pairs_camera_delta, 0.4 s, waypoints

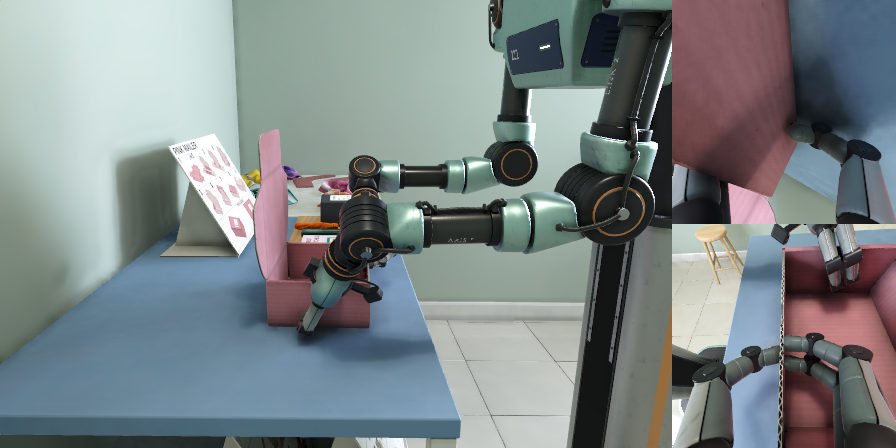R 60 84 966, -1 80 -59, -100 -1 0, 0, tips 0 -9 129, 12 6 130, -12 5 130. L -51 154 846, -39 63 68, -22 65 -73, 13, tips 0 13 127, 12 -20 130, -12 -15 131. Base. Camera 373, 0 -97 -24

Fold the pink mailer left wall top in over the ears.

R: position x=+0 y=+3 z=+0 rotation rx=+0.5 ry=+1.0 rz=-0.1 grip=+6 thumb thumb_x=+0 thumb_y=-5 thumb_z=+0 index index_x=+0 index_y=+5 index_z=+0 middle middle_x=+0 middle_y=+5 middle_z=+0 | L: position x=+4 y=+7 z=+2 rotation rx=+0.5 ry=+3.3 rz=-0.3 grip=+7 thumb thumb_x=+0 thumb_y=+5 thumb_z=+1 index index_x=+0 index_y=-2 index_z=-1 middle middle_x=+0 middle_y=-4 middle_z=+0 | base forward=+0 left=+0 turn_left=+0.0
